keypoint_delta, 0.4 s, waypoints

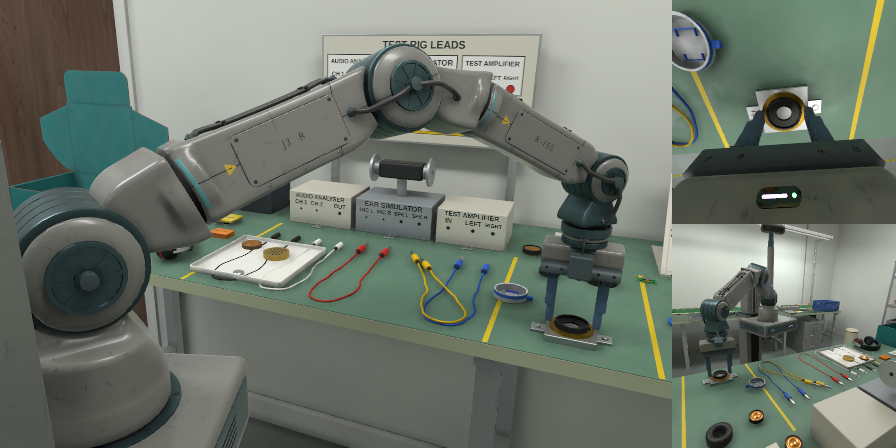R 373 397 778, 0 100 0, 91 0 -42, 57. Camera 430, 0 30 95, 100 -1 0

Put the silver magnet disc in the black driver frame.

R459462515522499491483499510
